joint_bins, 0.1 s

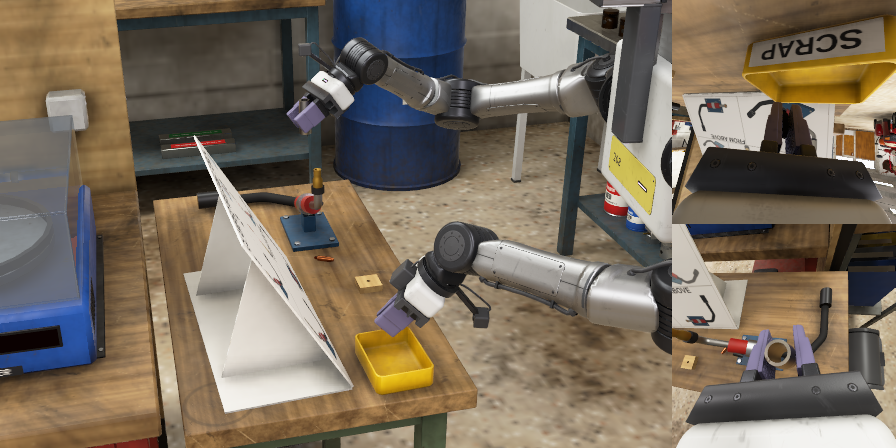R joints 61 43 -40 100 54 -68 -161, 665 -253 201, 76 31 -56, 38 -93 0, 24. L joints 86 64 -93 116 -122 53 45, 560 290 72, 61 -19 -77, 29 96 0, 9. Torso joints 218. Base. Camera 729 1470 829, -7 -89 -45, -100 8 -1

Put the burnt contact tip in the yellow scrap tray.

128 128 128 128 128 128 128 0 129 132 129 127 133 127 122 0 128 128 128 128
